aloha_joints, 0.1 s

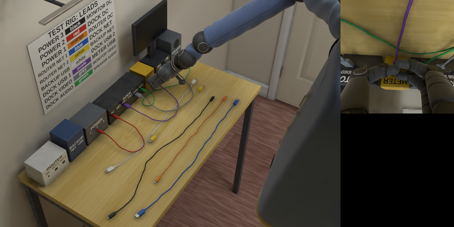R joints 69 55 -110 83 -13 -24 17, 912 -480 46, 65 1 -76, 0 100 1, 0, tips 0 -7 156, 15 6 158, -15 5 159. Torso joints 922. Base. Camera -13 810 1370, 39 -61 -69, -84 -55 0
[1.201, 0.953, -1.915, 1.451, -0.219, -0.415, 0.291, 0.00, 0.000, -0.007, 0.156, 0.015, 0.006, 0.158, -0.015, 0.005, 0.159, 0.922, 0.000, 0.000, 0.000]

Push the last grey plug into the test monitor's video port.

[1.213, 0.955, -1.933, 1.460, -0.206, -0.421, 0.299, 0.00, 0.000, -0.001, 0.154, 0.015, 0.000, 0.157, -0.015, 0.000, 0.156, 0.921, 0.000, 0.000, 0.000]
